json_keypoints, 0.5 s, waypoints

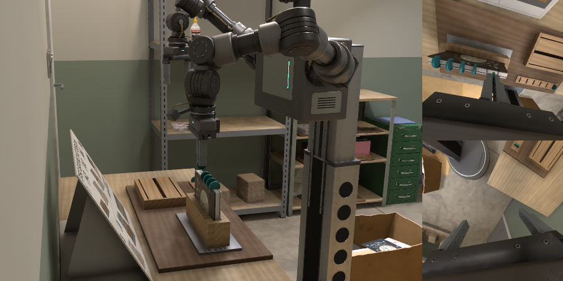R 431 -219 336, 0 0 -100, 82 57 0, 110. L 557 361 193, 0 -1 -100, -10 -99 1, 4. Base. Camera 1042 1605 578, -37 -90 -24, -93 38 1
{"right": {"points": [430.8, -218.2, 456.2, 377.7, -255.7, 336.2, 484.3, -181.3, 336.3]}, "left": {"points": [557.2, 362.2, 313.0, 555.5, 349.4, 193.1, 558.0, 373.2, 192.9]}, "base": [0.0, 0.0, 0.000]}

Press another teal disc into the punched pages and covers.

{"right": {"points": [430.7, -218.9, 456.1, 377.6, -256.4, 336.2, 484.2, -182.0, 336.1]}, "left": {"points": [560.3, 376.5, 307.2, 559.3, 366.2, 187.3, 561.4, 386.1, 187.2]}, "base": [-0.1, 0.0, 0.000]}
